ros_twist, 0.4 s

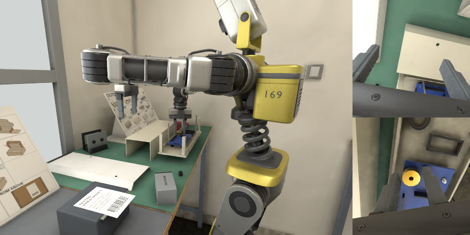R 373 -67 78, 0 0 -100, -71 -70 0, 34. L 469 180 203, 0 0 -100, 34 -94 0, 92. Base. Camera -167 676 368, 59 -78 -23, -79 -61 2

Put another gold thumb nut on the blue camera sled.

right_twist: {linear: {x: 0.001, y: -0.007, z: 0.053}, angular: {x: 0.00, y: 0.00, z: 0.13}}
right_gripper: {position: 0.034}
left_twist: {linear: {x: 0.000, y: 0.000, z: 0.000}, angular: {x: 0.00, y: 0.00, z: 0.00}}
left_gripper: {position: 0.092}
cmd_vel: {linear: {x: 0.000, y: 0.000}, angular: {z: 0.000}}
